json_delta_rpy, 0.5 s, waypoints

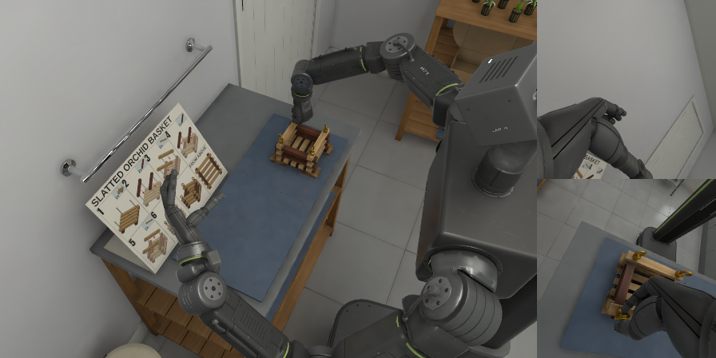R 522 -504 131, 52 -33 -79, -66 42 -62, 5, tips 12 26 105, 13 51 105, 5 36 62, -8 34 55, -18 32 50. L 567 116 511, -7 -99 15, -95 2 -30, 81, tips 13 10 103, 18 -89 104, 3 -89 105, -11 -90 102, -24 -88 86. Base. Camera 280 551 1195, 19 -57 -80, -95 -30 0

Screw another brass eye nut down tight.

{"right": {"position": {"x": 3.4, "y": 1.3, "z": -2.7}, "rotation": {"roll": 12.3, "pitch": 1.1, "yaw": -73.8}, "grip": 0.06, "thumb": {"thumb_x": 1.0, "thumb_y": 1.5, "thumb_z": -0.4}, "index": {"index_x": -0.3, "index_y": 1.6, "index_z": 0.7}, "middle": {"middle_x": -0.4, "middle_y": 0.0, "middle_z": 0.1}, "ring": {"ring_x": -0.1, "ring_y": 0.1, "ring_z": 0.3}, "little": {"little_x": 0.2, "little_y": 0.0, "little_z": 0.1}}, "left": {"position": {"x": 0.3, "y": 0.6, "z": -0.2}, "rotation": {"roll": 0.0, "pitch": -0.1, "yaw": 0.0}}, "base": {"forward": -0.1, "left": 0.1, "turn_left": 0.0}}
